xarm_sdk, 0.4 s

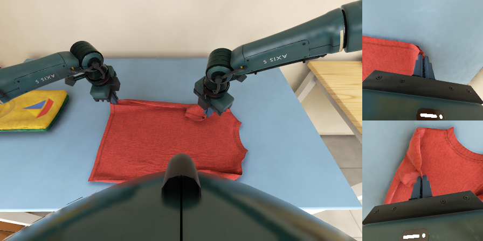R 481 -91 851, 19 -1 -98, -74 -66 -14, 3. L 556 248 835, 23 2 -97, 97 -3 23, 3. Base. Head 0 52. Camera 105 0 1286, 62 0 -79, 0 -100 0
right.set_servo_cartesian([481.1, -91.1, 850.8, -171.9, -7.5, -49.5])
right.set_gripper_position(20)
left.set_servo_cartesian([555.9, 247.8, 835.3, 166.7, -1.3, 88.7])
left.set_gripper_position(23)
base.move(0.0, 0.0, 0.0)
head.move(0.0, 52.0)

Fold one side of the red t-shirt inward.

right.set_servo_cartesian([444.3, -92.9, 849.6, -170.1, -11.9, -42.0])
right.set_gripper_position(11)
left.set_servo_cartesian([533.5, 248.7, 836.3, 160.3, -1.8, 88.8])
left.set_gripper_position(0)
base.move(-0.1, -0.2, 0.0)
head.move(0.2, 52.0)
